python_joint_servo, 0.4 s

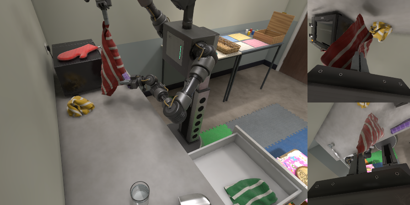R joints 146 -7 -139 46 -71 90 166, 551 -44 1456, 0 37 -93, -36 -87 -35, 2. L joints 56 28 -95 128 37 -56 40, 518 -10 1080, 77 -60 -21, 61 79 0, 2. Torso joints 807. Camera 766 1016 1739, -33 -70 -63, -90 43 0
right.servo_j([2.542, -0.115, -2.424, 0.805, -1.239, 1.572, 2.901])
right.gripper.move(0.002)
left.servo_j([0.979, 0.496, -1.659, 2.229, 0.640, -0.975, 0.691])
left.gripper.move(0.002)
torso.move(0.807)

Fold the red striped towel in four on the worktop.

right.servo_j([2.542, -0.110, -2.416, 0.808, -1.243, 1.566, 2.892])
right.gripper.move(0.001)
left.servo_j([0.992, 0.508, -1.665, 2.233, 0.616, -0.967, 0.721])
left.gripper.move(0.000)
